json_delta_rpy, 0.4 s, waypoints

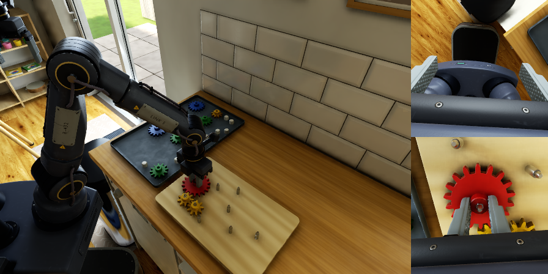R 137 -569 957, 0 0 -100, -68 -74 0, 23. L 377 -16 1287, 0 0 -100, 0 -100 0, 110. Base. Camera -381 -611 1627, 74 1 -67, -1 -100 -2

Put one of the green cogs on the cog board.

{"right": {"position": {"x": 0.9, "y": 1.0, "z": 0.2}, "rotation": {"roll": 0.1, "pitch": -0.2, "yaw": 0.1}, "grip": 0.33}, "left": {"position": {"x": 0.1, "y": 0.1, "z": 0.0}, "rotation": {"roll": -0.1, "pitch": 0.0, "yaw": 0.0}}, "base": {"forward": 0.1, "left": 0.0, "turn_left": 0.0}}
